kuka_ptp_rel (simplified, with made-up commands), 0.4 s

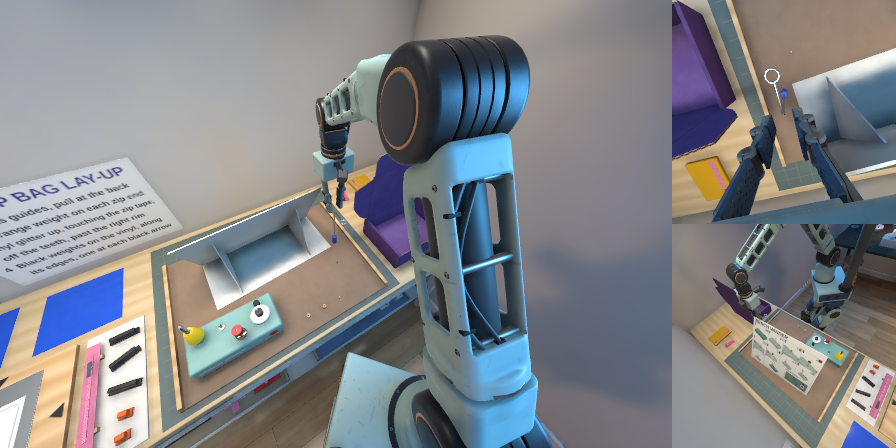R joints -35 34 0 84 0 62 -13, 486 315 1030, 0 0 -100, -74 67 0, 26. Torso joints 392. Base. Camera -6 158 1525, 63 19 -75, 29 -96 0

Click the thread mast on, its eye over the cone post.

PTP_REL {A1 0.02, A2 1.85, A3 0.02, A4 1.56, A5 -0.03, A6 -3.45, A7 0.52}
GRIP(16.3)
